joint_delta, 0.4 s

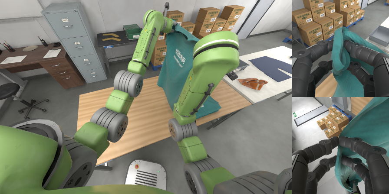R joints -22 17 61 101 70 148 -35, 533 -205 1427, 80 -43 -41, -14 53 -84, 0, tips 18 -7 144, 18 5 144, -18 8 144, -18 -8 145. L joints -12 59 38 28 26 -63 99, 872 -9 1426, 89 -33 -31, -35 -94 0, 1, tips 17 10 145, 18 -7 143, -18 -9 144, -18 7 144. Torso joints 803. Base. Head 10 52. Camera 110 13 1643, 60 11 -79, 17 -98 0

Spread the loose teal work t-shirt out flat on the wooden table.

R484455488530489510522500t500522487i500469479m500468479r500533478 L509438530527512493495499t501477487i500530481m500532480r500469481 E501500
